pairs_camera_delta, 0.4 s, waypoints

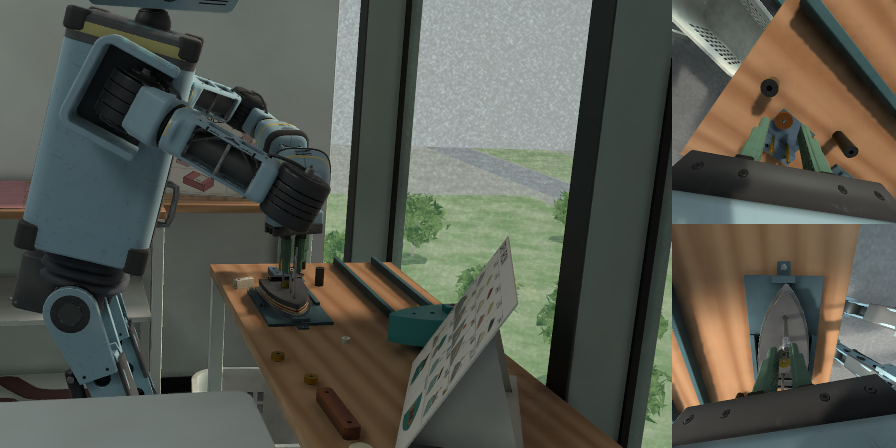R -92 89 1892, -6 97 22, -87 5 -49, 16. L -97 73 2180, -6 98 21, 70 19 -69, 40. Base. Camera 1394, 6 -97 -21

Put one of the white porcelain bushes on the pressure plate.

R: position x=+0 y=+8 z=+2 rotation rx=+0.0 ry=+0.3 rz=+0.0 grip=-6 | L: position x=+0 y=+2 z=+1 | base forward=+0 left=+0 turn_left=+0.0
